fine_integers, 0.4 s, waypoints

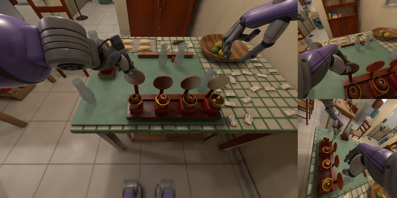R 440 -239 304, 0 0 -100, 58 82 0, 23, tips 15 28 124, 24 66 125, 6 66 126, -10 40 66. L 476 55 206, 5 -43 -90, -100 -7 -2, 0, tips 14 -38 124, 24 -49 125, 6 -52 125, -10 -43 56. Base. Head 0 56. Camera 175 0 481, 57 0 -82, 0 -100 0
44005,-23943,30368,-9486,-29947,-7,2298,1462,2791,12427,2425,6569,12537,639,6610,12556,-1017,4050,6590,47593,5476,20644,20542,-19165,4863,0,1423,-3821,12428,2357,-4948,12535,586,-5157,12534,-998,-4329,5559,0,0,0,-10,9701

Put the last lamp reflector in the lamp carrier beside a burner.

44007,-23956,30363,-9486,-29947,-6,2293,1464,2742,12421,2423,6574,12536,637,6616,12553,-1015,4050,6600,47493,5479,19635,20795,-18818,4730,0,1492,-5192,11929,2252,-4589,12390,549,-4598,12219,-997,-4337,5561,6,2,0,-18,9679
